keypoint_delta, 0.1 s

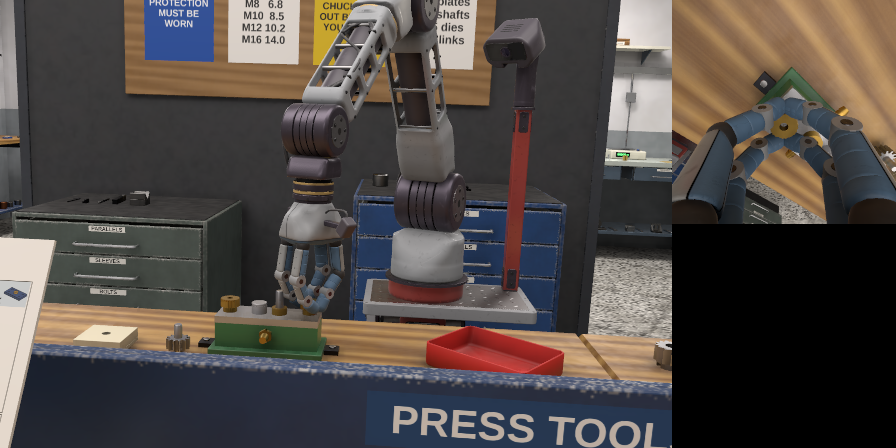R -30 284 986, -1 100 -1, -76 -1 -65, 0, tips 19 -4 146, 18 7 146, -18 5 146, -18 -6 145. Camera 363, 1 17 99, 100 -3 0

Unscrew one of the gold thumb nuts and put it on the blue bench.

R501499499492500508508500497t499512493i500480489m500481489r500519490
